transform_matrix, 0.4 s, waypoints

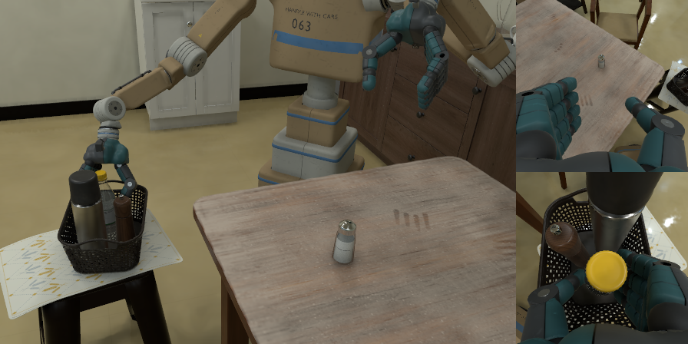R 733 -367 589, 50 26 -82, 49 -87 2, 53, tips 0 -42 180, 43 36 184, 14 36 184, -14 36 184, -43 36 184. L 596 358 1033, 65 -1 -76, -1 -100 0, 89, tips 0 59 180, 43 -56 184, 14 -56 184, -14 -56 184, -43 -56 184. Camera 1611 525 1369, -79 -37 -49, -45 89 4
right matrix: 0.715 0.489 0.500 0.733 0.412 -0.872 0.264 -0.367 0.565 0.017 -0.825 0.589; gripper: 0.053; thumb: 0.000 -0.042 0.180; index: 0.043 0.036 0.184; middle: 0.014 0.036 0.184; ring: -0.014 0.036 0.184; little: -0.043 0.036 0.184
left matrix: 0.762 -0.014 0.648 0.596 -0.013 -1.000 -0.008 0.358 0.648 -0.002 -0.762 1.033; gripper: 0.089; thumb: 0.000 0.059 0.180; index: 0.043 -0.056 0.184; middle: 0.014 -0.056 0.184; ring: -0.014 -0.056 0.184; little: -0.043 -0.056 0.184

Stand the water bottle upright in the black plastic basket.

right matrix: 0.714 0.489 0.502 0.733 0.412 -0.872 0.263 -0.367 0.566 0.019 -0.824 0.590; gripper: 0.059; thumb: 0.000 -0.045 0.180; index: 0.043 0.039 0.184; middle: 0.014 0.039 0.184; ring: -0.014 0.039 0.184; little: -0.043 0.039 0.184
left matrix: 0.761 -0.014 0.648 0.596 -0.012 -1.000 -0.008 0.358 0.648 -0.001 -0.762 1.034; gripper: 0.090
